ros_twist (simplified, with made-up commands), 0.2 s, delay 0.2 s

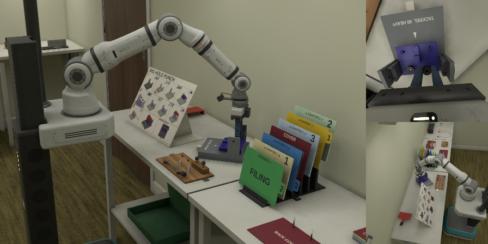R 672 -227 95, -1 0 -100, 71 70 0, 22. Base. Camera -389 -1879 850, 41 85 -34, 90 -43 0

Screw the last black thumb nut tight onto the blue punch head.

twist: {linear: {x: 0.001, y: 0.002, z: -0.001}, angular: {x: 0.01, y: -0.02, z: 0.01}}
gripper: {position: 0.018}
cmd_vel: {linear: {x: 0.000, y: 0.000}, angular: {z: 0.00}}
